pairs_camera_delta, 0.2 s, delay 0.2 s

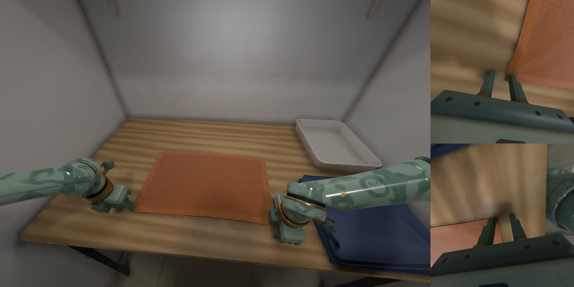R 188 260 477, 0 68 73, -9 73 -68, 32. L -304 217 530, 12 66 74, 99 -2 -14, 30. Base. Head 5 41. Camera 1309, 0 -75 -66

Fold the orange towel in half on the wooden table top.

R: position x=-1 y=+4 z=-20 rotation rx=-0.2 ry=+0.0 rz=-0.1 grip=+4 | L: position x=-14 y=-12 z=-10 rotation rx=+0.0 ry=+1.2 rz=+2.3 grip=+3 | base forward=+0 left=+0 turn_left=+0.0
